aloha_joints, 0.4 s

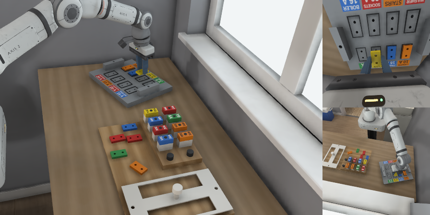R joints -32 65 49 -1 61 11, 702 390 69, 8 3 -100, -36 93 -1, 27. Torso joints 503. Camera 309 -837 776, 31 76 -57, 94 -32 7
[-0.552, 1.131, 0.860, -0.025, 1.065, 0.199, 0.25, 0.503]

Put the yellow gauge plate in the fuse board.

[-0.551, 1.150, 0.861, -0.019, 1.038, 0.196, 0.21, 0.503]
